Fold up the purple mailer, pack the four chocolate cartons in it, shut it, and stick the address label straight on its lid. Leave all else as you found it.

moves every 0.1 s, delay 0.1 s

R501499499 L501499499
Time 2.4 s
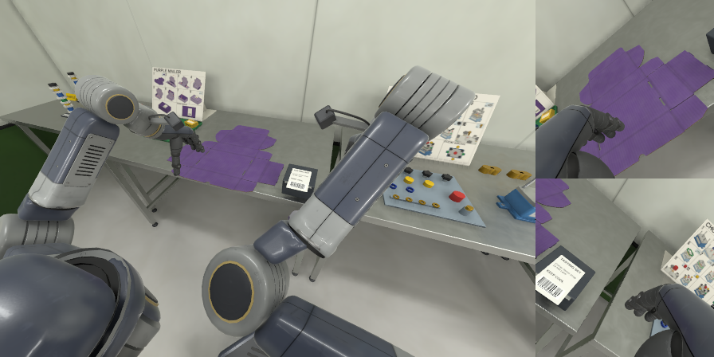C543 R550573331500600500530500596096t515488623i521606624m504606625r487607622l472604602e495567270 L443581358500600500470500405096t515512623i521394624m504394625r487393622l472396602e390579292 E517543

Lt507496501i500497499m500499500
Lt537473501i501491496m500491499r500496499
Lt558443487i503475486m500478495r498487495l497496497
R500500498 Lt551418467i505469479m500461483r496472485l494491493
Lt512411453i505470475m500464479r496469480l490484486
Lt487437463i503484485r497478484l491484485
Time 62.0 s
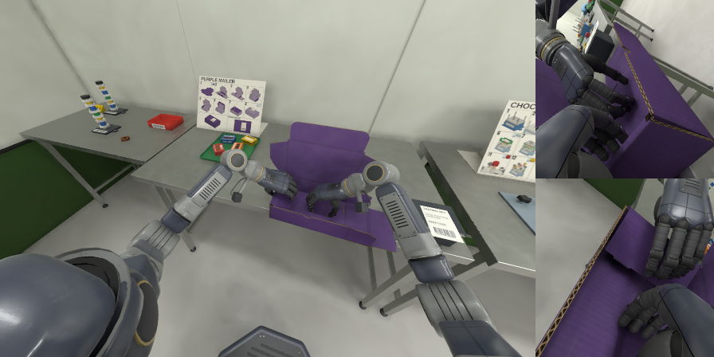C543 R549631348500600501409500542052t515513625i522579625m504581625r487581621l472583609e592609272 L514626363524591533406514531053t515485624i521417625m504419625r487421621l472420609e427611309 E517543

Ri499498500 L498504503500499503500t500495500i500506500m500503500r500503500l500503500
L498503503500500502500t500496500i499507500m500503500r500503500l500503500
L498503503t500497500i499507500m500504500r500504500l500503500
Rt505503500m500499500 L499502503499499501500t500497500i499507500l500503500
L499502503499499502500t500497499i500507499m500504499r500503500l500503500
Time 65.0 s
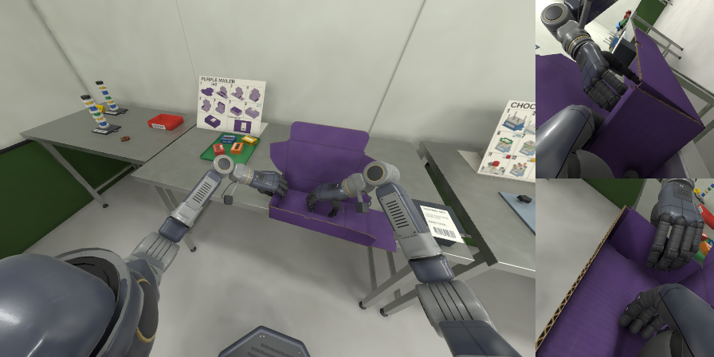C543 R549631348500600501409500542051t515513624i521580625m504580625r487581621l472583609e592609272 L510629366542587524410536527012t515462621i521437625m505434625r488431621l473428609e427617303 E517543

Ri500500501 Lt505478490m500508496r500505499l499507499
L500500502500499499500t505478490i499512496r500506499
L502500501501499507500
L503499501502499516500
Rt508500501 L504500501502499520500r501506499l499506500
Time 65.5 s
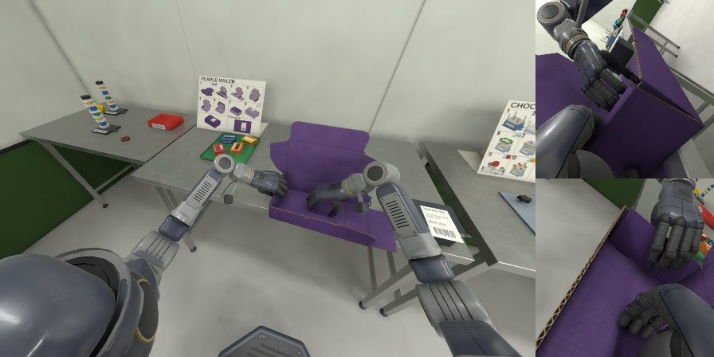C543 R549631348500600501409499542051t515514624i521580626m504580625r487581621l472583609e592609272 L510629366537589526409530527009t516461621i521438625m505436624r487433621l472430609e427615304 E517543

L504500501502499518500t504476489i500513495m500509497l499505500
Ri499501500 L502501501500499507500i500514496
L499502501498499496500m500508498l500503500
L498502501497499490500t503474488i499514496m500508498r500503499l501502500
Rm500501500 L498502502498500489500
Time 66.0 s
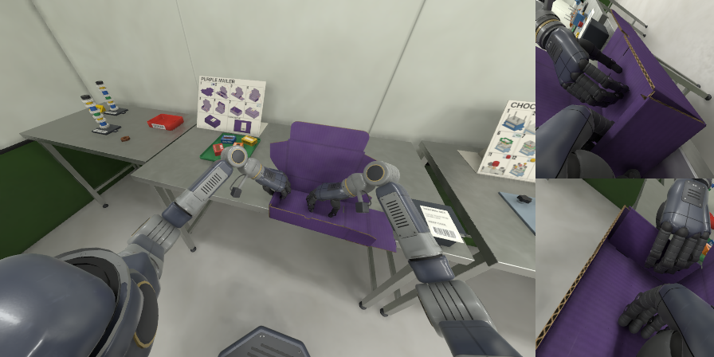C543 R549631348500600501409500542051t515514625i521580626m504580625r487581621l472583609e592609272 L510629366519594528405511527009t517462622i522439625m504437624r488436621l471435609e427609311 E517543

L498502502498500489500t503473487m500509497r500504499
Rm500502500 L499501501497499489500l501504499
L499501501498498489500t503475488i499512496r500504499e498510489
L499501501498498489500i499511496
Ri499502501 L499500501499499492500m500508497r500505498l501506499
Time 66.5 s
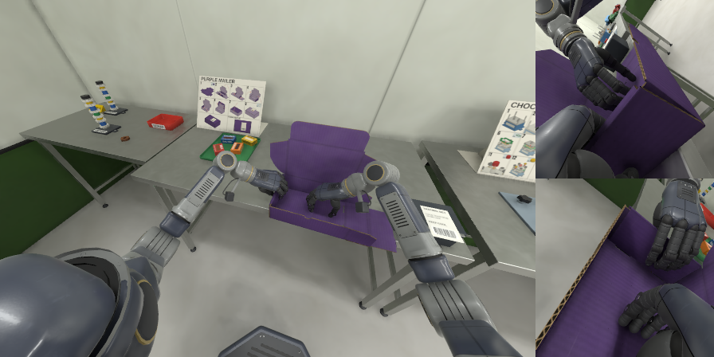C543 R549631348500600501409500542052t515514625i521580625m504581625r487581621l472583609e592609272 L510629366537590524409530527004t516460622i521442624m504439624r488436621l472431609e427615305 E517543

Rt508499501
Ri498501500
Rm500499500 L500500501
L500500501501498497500t504476489i500509497m501507498l500506499
Rt507498500i499501500 L501500499510497503500t504479491i500507498m501506498
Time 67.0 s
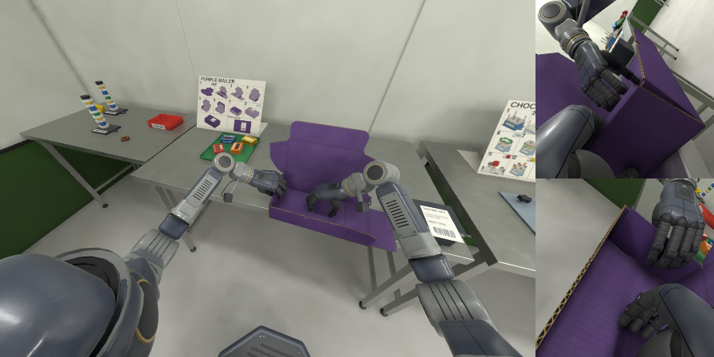C543 R549631348500600501409500541052t515514625i521580625m504582625r487581621l472583609e592609272 L510629366540589523410534527005t515460622i521442624m504439625r487436621l472430609e427615304 E517543

Rm500499500 L502500498520496509500t503482493i500506498m500505498r500504499
Rm500499500 L503501497524496513500t503484494i500506498
L504502497523496513500t502486495
Ri501501501 L503506497519497508500t501487495i499506498r501504499
L502511498515498502500l500500501
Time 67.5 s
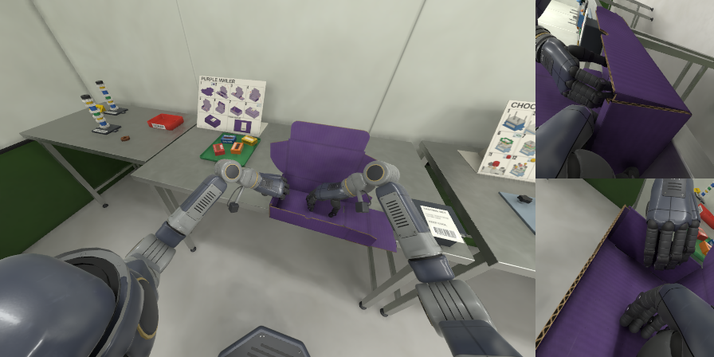C543 R549631348500600501409500542053t515513624i520581625m504581625r487581621l472583609e592609272 L510629366521582553404506529005t517460622i521441625m504439625r487437621l472435608e425617301 E517543

L501513499511499500500e499514479
L501514499507500499500t502487495m501505498
L501514500i500509497l500501500
Ri501500500 L501514500503501500500
hold
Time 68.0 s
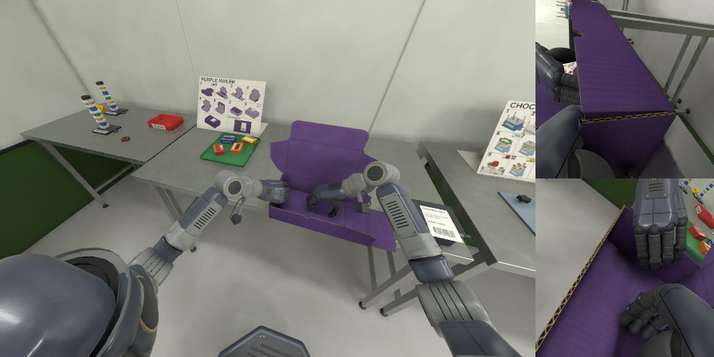C543 R549631349500600502409499542052t515514624i520581626m504580625r487581621l472583609e592609273 L510630366518573566404500526005t515460622i521441625m504439625r488438621l472435609e424621295 E517543

hold
Rt506498501i501499500
Lt502491497i499506498m500504499r500501500l500501500
L501512501t501497499i500502499m500501499
Ri502498501 L501510501t500501500i500499500m500499500r500499500l500499500
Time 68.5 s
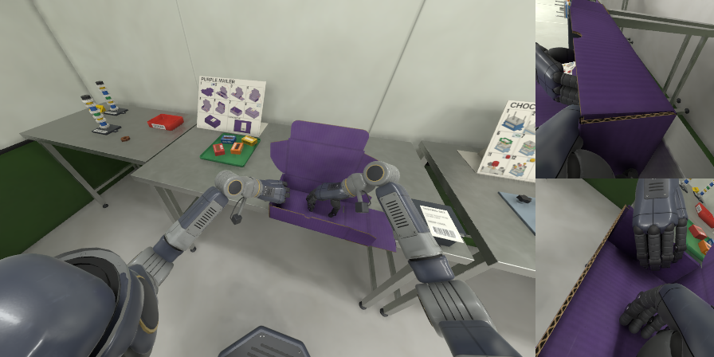C543 R549631349500600501409500542052t516514624i521581625m504580625r487581621l472583609e592609273 L510630366518573566404500526005t515460622i521441625m504439625r488438621l472436609e424621295 E517543

L501506501t500502500i500498500m500498500r500498500l500497500
R501516496 L501502500t500500499i500499500m500499500r500499500l500498500
R505504492t505498501 L501496500t500501500i500499500m500498500r500498500l500498500
R511488488t502500501i500499500r500499500 L501489499t500503500i500496500m500496500r500496500l500496500
R517469485499503501500t498501500i500499500 L500478496t500511501i500491500m500492500r500493500l500494500
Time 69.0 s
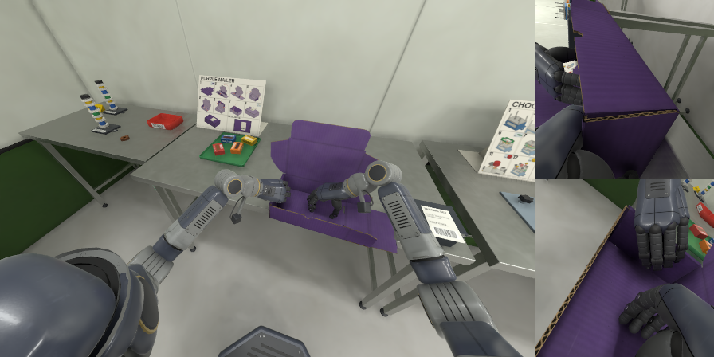C543 R550630346500600499409500542054t520512625i522582626m504580625r487581621l472583609e592609271 L510628365519572567404500527010t515463622i521438625m504437625r488436621l473434609e424621294 E517543

R520455483499508503500t496509499i499497499m500498500r500497500l500498500 L498469491500500500500t500511501m500494500
R524456480496518506500t498519497i499492499m500495500r500498500e516493490 L496461489490500503500t500509501l500497500
R527462479494527509500t498501499i500499499m500499500r500497500l500496500e516498484 L497458490479500506500t500507501i500497500m500498500r500497500l500497500
R532469478493530510500t499506499i500495500m500497500 L502468492474500507500m500498500
R536476478492531511500t499493501i500500501r500497500l500497500 L509483492474499507500t500506501i500496501m500496500r500496500l500496500
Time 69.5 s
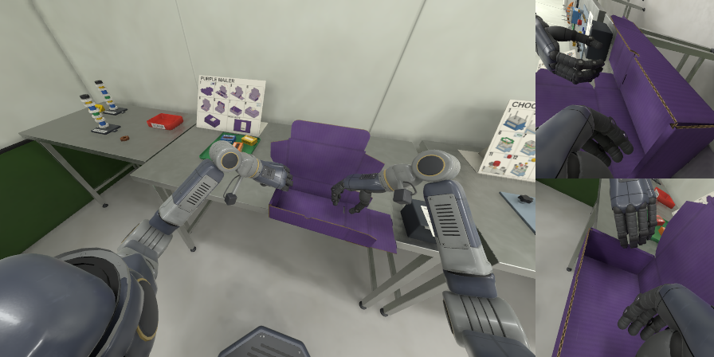C543 R562609336488599495428495569039t516523624i521576625m504577625r487578622l472580609e600607265 L509610360514585551404500527031t515476624i521429625m504430625r488429621l473427609e423609307 E517543

R542486482493531513500t499497501 L520493490474498507500t500505500i500496500m500496500r500496500l500496500e524470530
R548496487495529514500 L531499488474498507500t500504500m500496500l500496500e532474527
R557503496496528516500 L534504489477498506500t500505500i500495500m500495500r500495500l500495500e535482521
R561507505497528517500 L530510491481497505500i500497500r500497500l500497500e532490513
R550510515498527517500 L525525496488498503500t500506500i500495500m500495500r500495500l500495500e524502504
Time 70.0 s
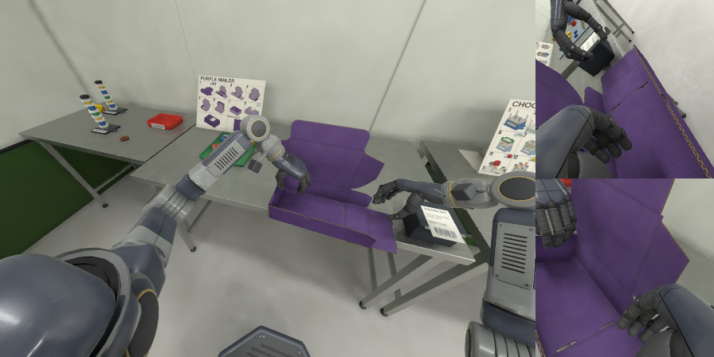C543 R588605330459591500479491597042t515519625i521575626m504575625r487576622l472578609e603613252 L521609353501600507403499524044t515482624i521423625m504423625r488423621l473421609e437593323 E517543

R533513525499526516500 L520539500t500504500m500497500l500497500
R514521536501524514500 L514544502t501505500i500495500m500496500r500495500l500495500
R499529543502521511500 L508541502m500497500
R487535539502516509500 L504532501
R478537529502512506500 L501522500t500501500
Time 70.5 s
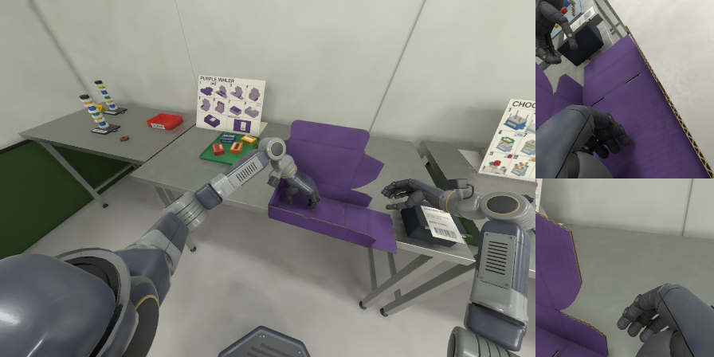C543 R599616348440577523526491596042t515519625i521575626m504575625r487576622l472578609e598618250 L530629353499600499403499523056t515489624i521418625m504418625r488417621l473414609e445599322 E517543

R473527512 L499514499
R471514497501502500500 L498515499
R474505481e485515482 L498516500m500498501
R475501468
R471500470501499498500 Li500498501m500497501
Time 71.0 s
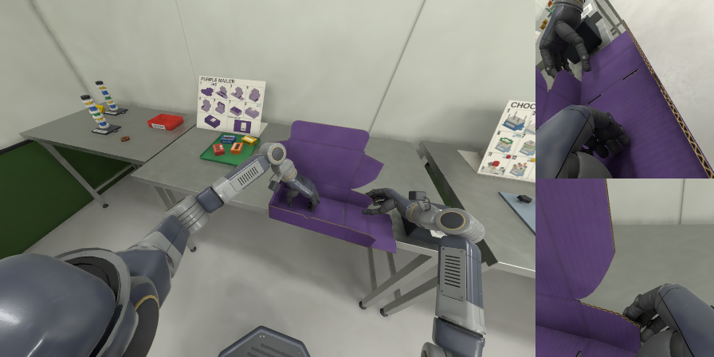C543 R586625349439574530534491593042t515519625i521576626m504575625r487576622l472578609e587628247 L531631354500600500403500523056t515490624i521418625m504419625r488417621l473414609e446602322 E517543

R463500481503500495500i500498499
R458502496507504491500 Lm500496501
R457504508511508487500i500497499 Lt499499501i499497501m500496501
R464504517513511484500 Lm500496501
R472504523513512483500 Lt499499501m500496501
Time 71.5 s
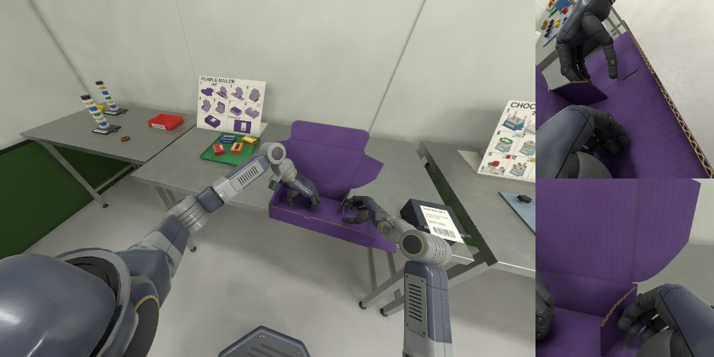C543 R567626345455578544540473588041t515519625i521575625m504575625r487576622l472578609e571636236 L531631354501600500403501523057t515489624i521418626m504418625r488417621l473414609e446602322 E517543

R480504524510512485500 Li499497500
R487503522506511488500
R494501514503507493500 Li499496500
R500497504
R505483489502497498500i500501501
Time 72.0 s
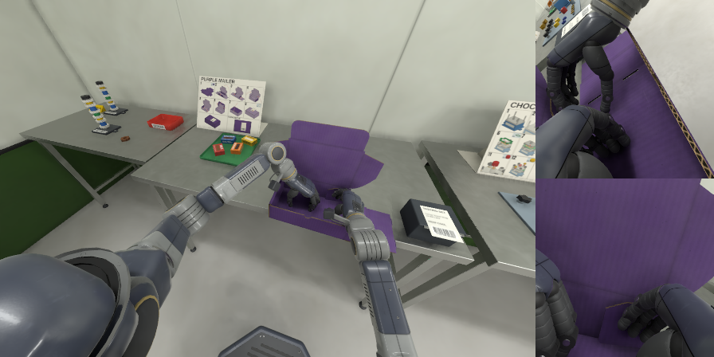C543 R560627355481578560546453575040t515519625i521574625m504574625r487576622l472578609e565637236 L531631354500600500403500523056t515489625i521418626m504417625r488417621l473414609e446601322 E517543

R508466481504492496500
R502462495504491494500m500501501
R495465516503492492500
R495471527502495493500e530486538
R499476528502497496500 Lt499501500i500496500
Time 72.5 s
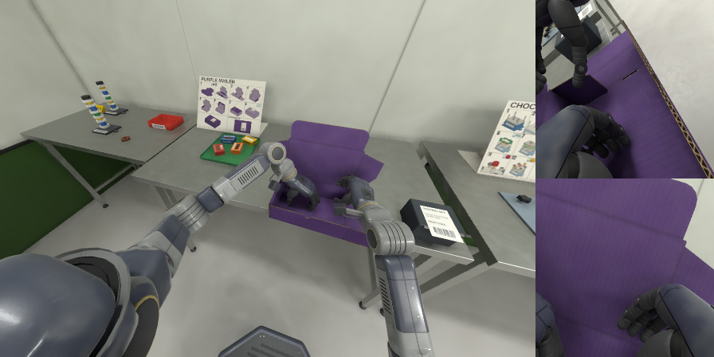C543 R560609355481576562531444577042t515518625i521575626m504575626r487576622l472578609e570635240 L531631355500600500403500523056t515489625i521418626m504417625r488417621l473414609e446601322 E517543

R503481522501498498500
R504485515m500501500 Lt499501500
R504492508r500501500 Li499495500
hold
Rm500502500r500503501
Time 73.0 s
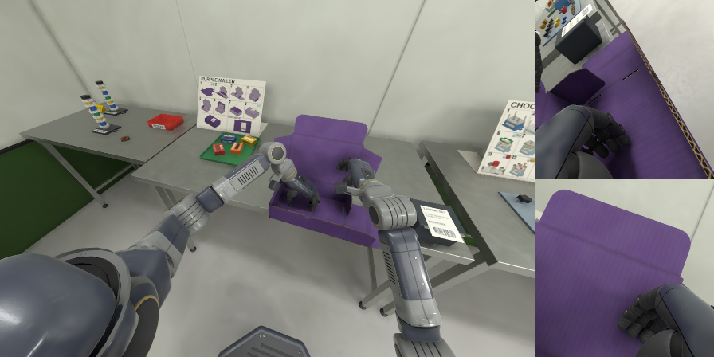C543 R561601363482576563528443577041t515518625i521575626m504574625r488573621l472578609e579629253 L531631354500600500403500523057t515489624i521418625m504417625r488417621l473414609e446601322 E517543

Rr500504501
R500503498
R494509482m500502500
R489516464r500504500
R495513454500496500500r500501500 Lt499501500
R506506451501491501500m500499500r500499500
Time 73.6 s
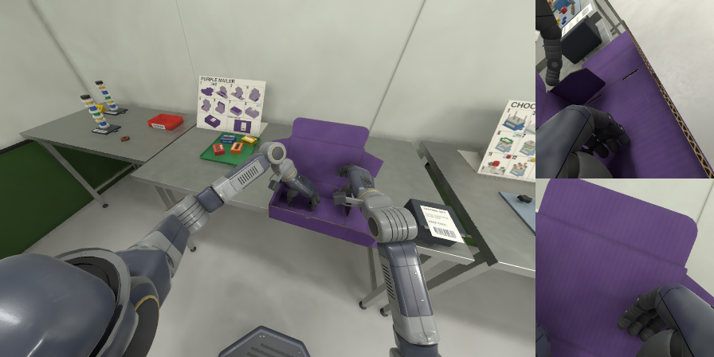C543 R559604355482576563528443577042t515519625i521575626m504576625r488577622l472578609e574633245 L531631354500600500403500523057t515489624i521417625m504417625r488417621l473414609e446601322 E517543

R521502449501488502500r500498500 Lt499502500i500495500
R531501447501487502500
R531505445502488500500
R524513448503490498500
R513525468502493497500 Lm500497502
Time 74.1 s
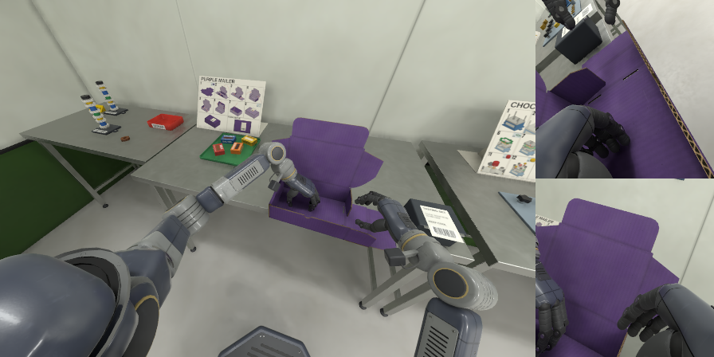C543 R569607326469574560514441579042t515519625i521575626m504575625r488576622l472578609e558638225 L531631355501600500403500523057t515489624i521417625m504417625r488417621l473414609e446601322 E517543

R506534492501496498500
R509525515500497502500
R514509530500497504500 Lt499501501
R507500538500497503500
R495499540 Lt498501501i500499500
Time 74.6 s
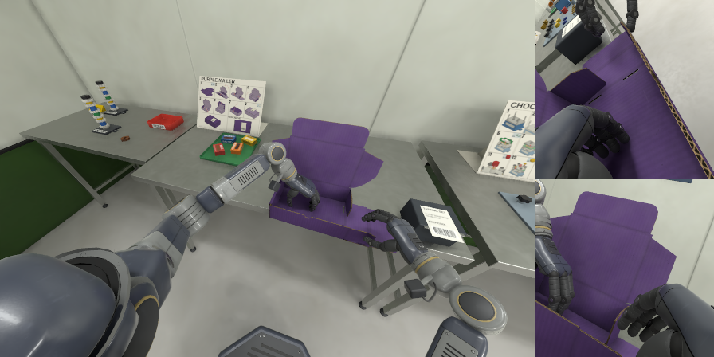C543 R575618324463572559507438578042t515518625i521575626m504575625r488576622l472578609e553638224 L531631355501600501403501523059t515490624i521414625m504417625r488417621l473414609e446602322 E517543

R480499535498500500500
R469500528496501500500 Lt499496500i500501500m500499500
R464501519489500500500 Lt500490499i500505500m500501500
R465503511481499500500e530492523 Lt501483498i500509500m500503500
R472505505476499500500t501502500 Lt501482498i500510500m500504500
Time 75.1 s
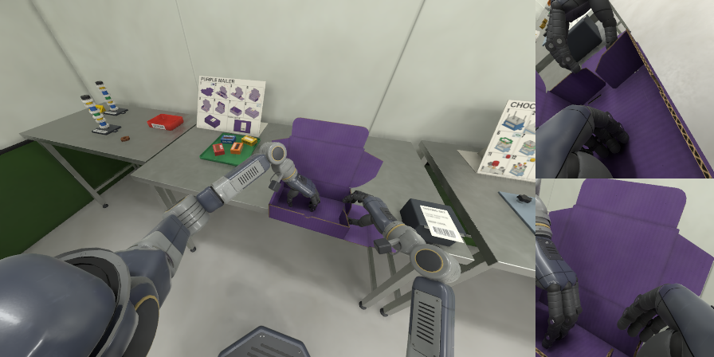C543 R563617340461576552506446584043t514518625i521575626m504575625r488576622l472578609e567637231 L531631355500600501403500523059t515490624i521413625m504418625r488417621l473414609e446601322 E517543

R480507500475500500500t501502499 Lt500484499i500509500
R485506498476499499500t502501499 Lt500489499m500502500
R489504497480499498500 Lt500495500i500507500
R494502498488499499500t502499500 Lt500500501m500499500
R499497501497499500500 Lt500502501i500505501m500498501
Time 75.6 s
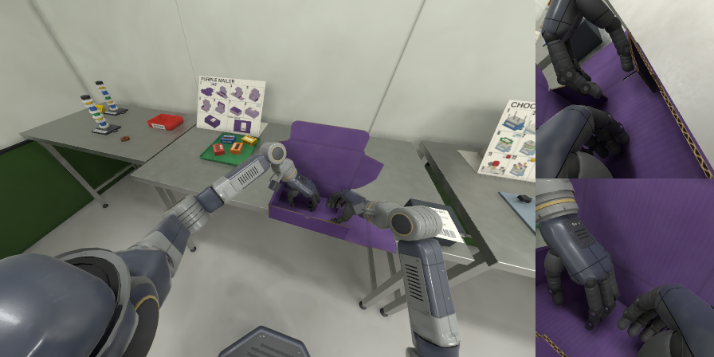C543 R553621339463592514504486599040t514520624i521575626m504575625r488576622l472577609e583629248 L531631354500600500403500523050t515482623i521415625m504420625r488417621l473414609e446601322 E517543

R508478506506500500500t502498501 L497516499t500503501i500505500
R517462508512500500500t501496501i500502500m500502500r500502500l500502500 Li500504500
R522470497513499498500t501496501 Lt500504501m500498500
R523487482512499497500t500495500i500503500m500503500r500503500l500504500
R523500462511499496500t499496500i500503500m500503500r500503500l500504500 Li500503500
